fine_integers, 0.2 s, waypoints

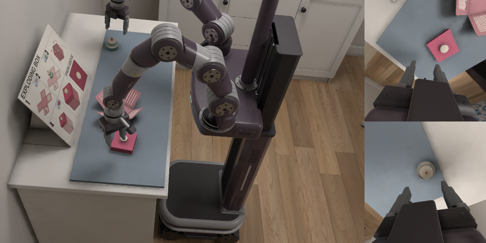R 505 -439 106, 6 7 -100, 96 -29 4, 80. L 421 234 127, 0 0 -100, -79 -61 0, 48. Base. Camera 265 1143 1315, -6 -65 -76, -100 -2 9
50476,-43945,10623,-25039,-18515,-1453,8000,42127,23394,12716,28133,-13912,-21,4786,0,0,0

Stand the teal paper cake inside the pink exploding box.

51085,-43076,10483,-26369,-16353,-1796,8000,42133,23378,12717,28134,-13912,-22,4786,-5,-9,1
